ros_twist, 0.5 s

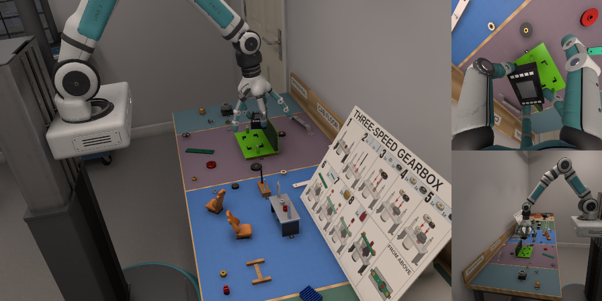R 565 57 141, 9 -2 -100, -3 100 -2, 74, tips 0 -47 146, 89 -29 145, 22 32 146, -29 40 147, -89 -29 145. Base. Camera 313 -1048 709, 10 85 -52, 98 -18 -11

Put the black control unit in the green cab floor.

twist: {linear: {x: -0.027, y: 0.111, z: -0.134}, angular: {x: -0.03, y: -0.03, z: 0.46}}
gripper: {position: 0.059}
thumb: {thumb_x: 0.000, thumb_y: 0.000, thumb_z: 0.000}
index: {index_x: 0.000, index_y: 0.000, index_z: 0.000}
middle: {middle_x: 0.000, middle_y: 0.000, middle_z: 0.000}
ring: {ring_x: 0.000, ring_y: 0.000, ring_z: 0.000}
little: {little_x: 0.000, little_y: 0.000, little_z: 0.000}
cmd_vel: {linear: {x: 0.000, y: 0.000}, angular: {z: 0.000}}
